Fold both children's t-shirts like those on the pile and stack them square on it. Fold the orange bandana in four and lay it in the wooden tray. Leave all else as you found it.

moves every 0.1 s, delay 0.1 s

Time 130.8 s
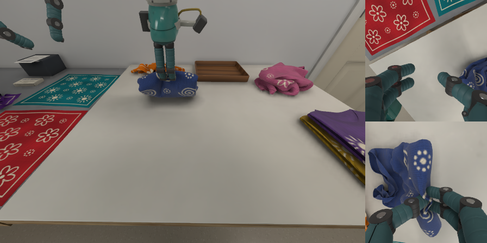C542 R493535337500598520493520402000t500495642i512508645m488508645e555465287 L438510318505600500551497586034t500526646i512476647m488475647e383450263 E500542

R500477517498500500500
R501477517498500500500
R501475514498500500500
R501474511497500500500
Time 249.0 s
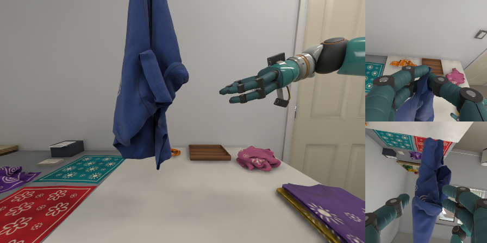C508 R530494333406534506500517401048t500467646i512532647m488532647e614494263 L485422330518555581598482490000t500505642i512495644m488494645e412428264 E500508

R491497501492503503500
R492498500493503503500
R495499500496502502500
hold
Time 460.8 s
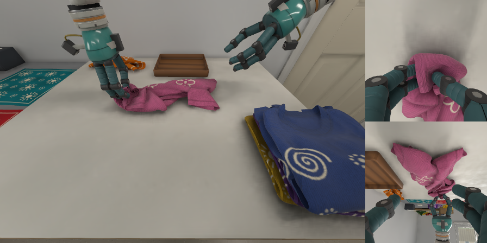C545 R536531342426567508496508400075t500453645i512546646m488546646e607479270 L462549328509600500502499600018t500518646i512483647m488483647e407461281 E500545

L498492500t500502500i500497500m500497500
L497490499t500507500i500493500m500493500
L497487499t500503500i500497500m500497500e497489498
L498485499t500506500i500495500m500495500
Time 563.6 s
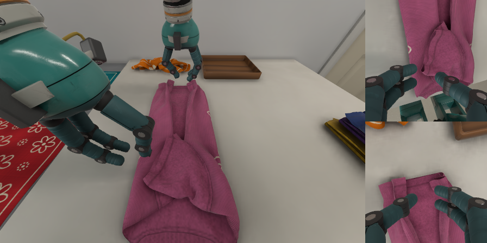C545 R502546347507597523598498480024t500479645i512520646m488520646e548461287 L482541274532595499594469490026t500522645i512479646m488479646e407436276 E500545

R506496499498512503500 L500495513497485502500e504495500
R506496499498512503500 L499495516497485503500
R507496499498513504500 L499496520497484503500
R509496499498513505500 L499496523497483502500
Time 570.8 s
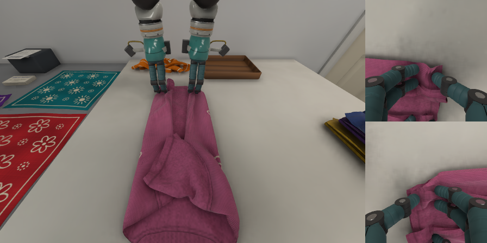C545 R511557347492600497499497400018t500483644i512519646m488518646e545477285 L486558346507600496502504600014t500515643i512484645m488483645e449472288 E500545

R500503498t500506498 Lt500496499i500505499m500505499
R500503497t500508498i500492498m500493498 L499502500t500497500i500504500m500504500
Lt500499500i500502500m500502500
Rt500504500i500495499m500497500 Lt500501501i500501501m500500501
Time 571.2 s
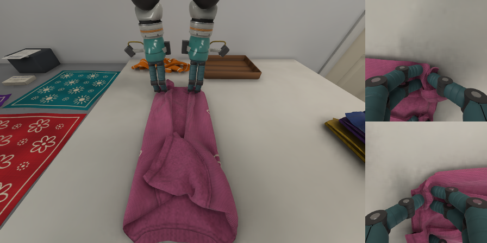C545 R511558347492600496500496400007t500489642i512514645m488512644e546477285 L486558346507600496502504600006t500510642i512488644m488487644e449472288 E500545

L500502499t500501501
R500503498t500501501i500497500m500500501
Rt500500501i500498500m500501501 Lt500501501i500500501
Rt500499501i500499500m500502501 Lt500501501i500499501
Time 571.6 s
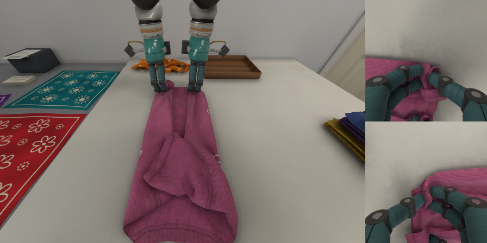C545 R511558347492600496499496400005t500490643i512514645m488511645e546477285 L486558346507600496502504600007t500512643i512488645m488487645e448472288 E500545

Rt500498501i500499500m500502501 Lt500502501m500499501
Rt500499501m500501501 Lt500499500i500501500m500501500
R501504498 L499503499t500495499i500504499m500504499
Rt500503499i500496499m500497499 Lt500491497i500507498m500507498
R500504497t500508497i500492498m500493498 L500504499t500490496i500508497m500508497
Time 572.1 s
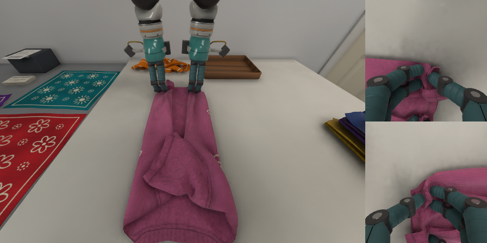C545 R511558347492600496499496400007t500489643i512514645m488512646e547476285 L486558346507600496502504600005t500511643i512489645m488488645e448472288 E500545

Rt500510496i500491497m500492497 Lt500491496
Ri500491497 L500503499t500491496m500508497
Rt500509497i500491497m500495498 L500503499
R500503498 L500503499i500508498
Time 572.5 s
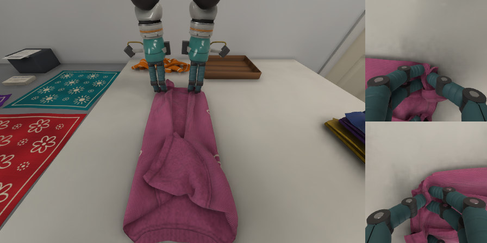C545 R511558346492600496499496400000t500492642i512512645m488507644e548476286 L486558346507600496502504600003t500509643i512490644m488489645e448471288 E500545

L500503498
R501504498t500509496i500491497m500495498
hold
L500504499t500490496
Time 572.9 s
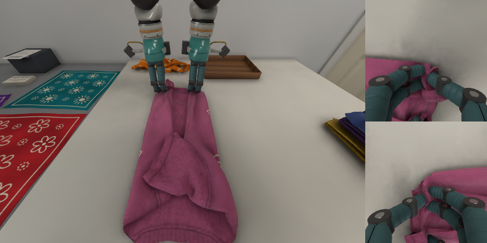C545 R511558346492600496499496400000t500492643i512511645m488507644e548476286 L486558345507600496502504600002t500510643i512491645m488490645e447471288 E500545

hold
R500504498
L500504498
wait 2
R501500497 L500501498
R501497497 L500497497
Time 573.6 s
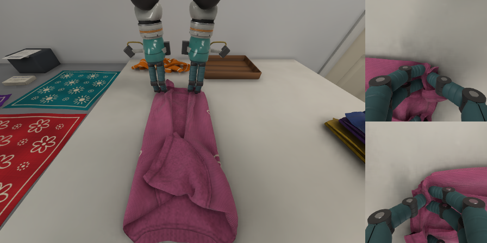C545 R511558346492600496499496400000t500492643i512511645m488507644e548475286 L486558345507600496502504600002t500510643i512491645m488490645e447471288 E500545

R500493497i500491497 L500493498
R500489497t500509496i500491497 L500489498i500508497m500508498
R501488497m500495498 L500487498t500491496
R501489497 L500489498m500509497
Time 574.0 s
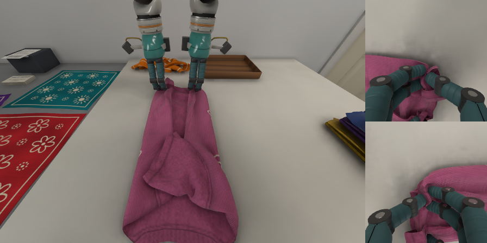C545 R511554344493600496500496400000t500493643i512511645m488507644e552471287 L486555344507600496502504600000t500507643i512492645m488490645e445467288 E500545

R500491498t500509496i500491497 L500491498i500507497
R500493499 L500494498t500491496
R500497499m500494498 L500497499
hold
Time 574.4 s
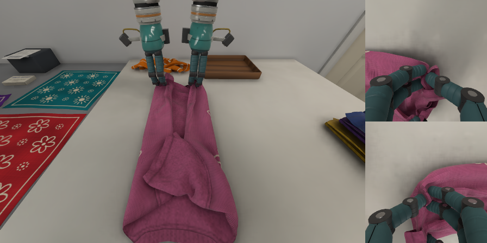C545 R511550344493600496500496400000t500493643i512511645m488507644e554468287 L486551343507600496502504600000t500507643i512492645m488490645e443463288 E500545

Li500508497
R500501500t500510496i500490497
Ri500490496
hold
Rt500511495i500489496m500493497
R500502499
hold
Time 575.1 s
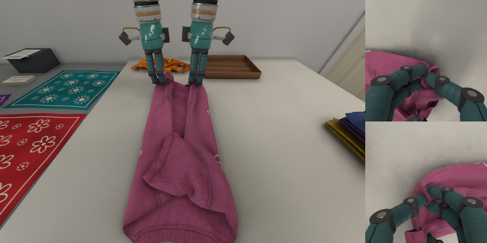C545 R511550343492600496500496400000t500493644i512510646m488507645e554468287 L486550343507600496502504600000t500507643i512492645m488490645e443463288 E500545

R500501500
hold
hold
R500496498503501500500 L500495497503500500500
R500491494506501500500 L500490494505500500500e489475499
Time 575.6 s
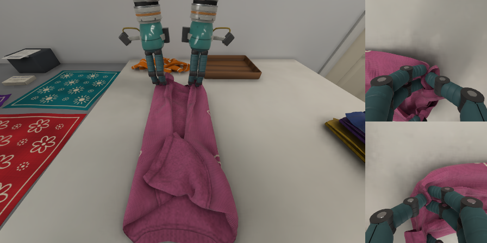C545 R510550343492600496499496400000t500493644i512510646m488506645e554468287 L486550343507600497502503600000t500507643i512492645m488490645e443463288 E500545

R501487491507500500500e518472500 L499485492507500500500
R501488489507500500500 L500485489508500500500
R501486488509501500500 L500484488509499500500
R501486486510501500500 L500485486509499500500m500509497
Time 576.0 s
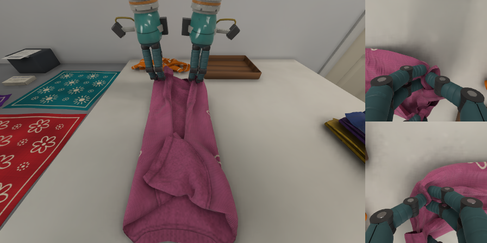C545 R511543339493599510498510401000t500493644i512510646m488506645e564454287 L486543339507599510501489599000t500507643i512492645m488490645e437446287 E500545

R501486485510500499500 L500485485510500500500
R501487484510500499500 L500486484510500500500
R501489484510501499500 L500489484509500500500e501472491
R501491486508501499500 L500491485508500501500t500490496e500480492
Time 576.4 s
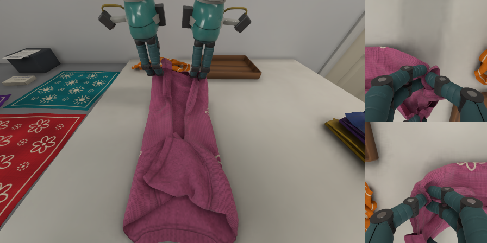C545 R511538334494597524498524403000t500493644i512510646m488506645e567443285 L485537333507597524501476597000t500507643i512493645m488491646e436435284 E500545

R501493488507500499500 L499494488506499501500e500486494
R501494490506500500500 L500494491505499500500m500509496e501489495
R501499493 L501499493503500500500i500508497m500510496e500495498
hold
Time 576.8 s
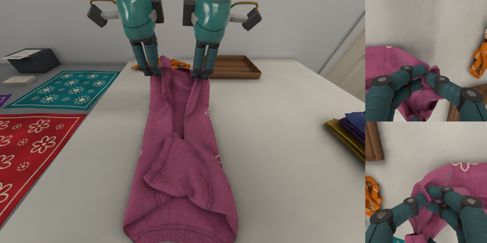C545 R511535329495594534498534406000t500493644i512510646m488506645e567435282 L485535328506594533500467594000t500507643i512493645m488491646e436427281 E500545

L500500500t500490495
hold
hold
hold
R500500500
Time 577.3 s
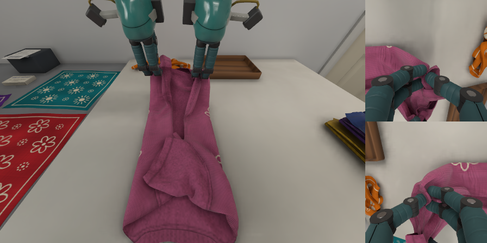C545 R511535329495594534498534406000t500493644i512510646m488506645e567434282 L485534328506594534501466594000t500507643i512493645m488491646e436427280 E500545

R500499501501500500500
hold
R500500500
hold
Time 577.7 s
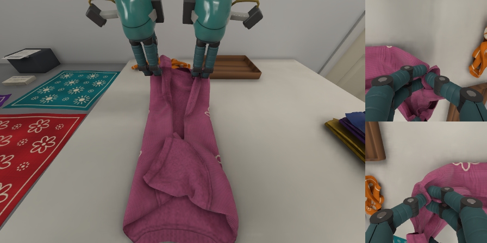C545 R511534329495594535498535406000t500493644i512510646m488506645e567434282 L485534328506594534501466594000t500507643i512493645m488491646e436427280 E500545

hold
B496500500
B487500500
B474500500
B460500500
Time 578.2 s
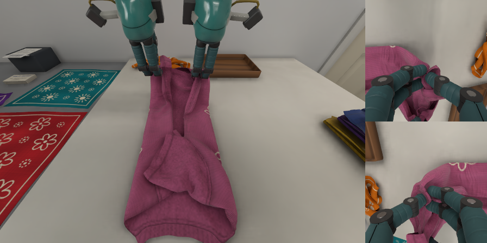C545 R511535329495594534498534406000t500493644i512510646m488506645e567434281 L485535328506594533501467594000t500507643i512493645m488491646e436427279 E500545

B449500499
B443500499
B441500499
B442500500
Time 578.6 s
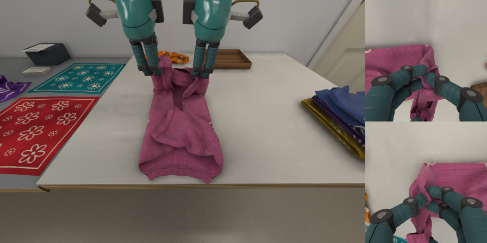C545 R511534329495594535498535406000t500493644i512510646m488506645e567434285 L485534328506594534501466594000t500507643i512493645m488491646e436427284 E500545

B446501500
B453501500
B463500499
B476500500
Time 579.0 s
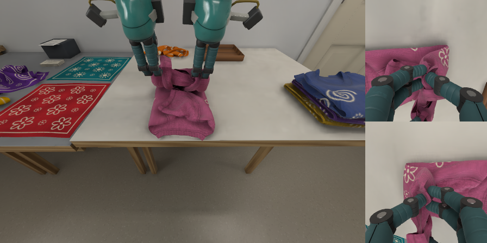C545 R511534329495594535498535406000t500493644i512510646m488506645e567434285 L485534328506594534501466594000t500507643i512493645m488491646e436427283 E500545

hold
hold
hold
hold
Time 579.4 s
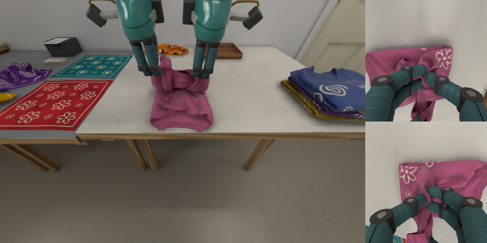C545 R511535329495594534498534406000t500493644i512510646m488506645e567434281 L485535328506594533501467594000t500507643i512493645m488491646e436427280 E500545

R500498498500500500500
hold
hold
hold
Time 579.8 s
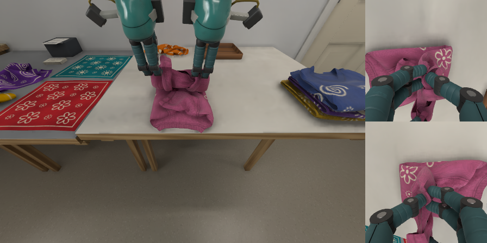C545 R511534329495594534498534406000t500493644i512510646m488506645e567434282 L485534328506594534501466594000t500507643i512493645m488491646e436427281 E500545

hold
hold
hold
R501503491504500499500 L500503490504499501500e503497499
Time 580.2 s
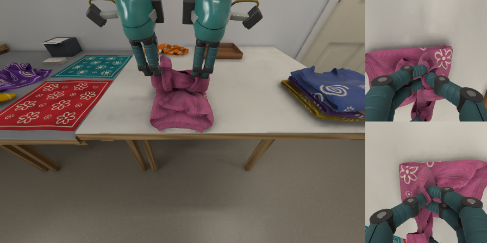C545 R511534329495594534498534406000t500493644i512510646m488506645e567434282 L485534328506594534501466594000t500507643i512493645m488491646e436427281 E500545

R502511481508501497500 L500511480508499503500e503502501
R501522477509501497500 L500521476509499503500e499517507
R501530479509501497500 L500529477509499503500e499528511
R500531485507500498500 L500530483508499502500e504529511
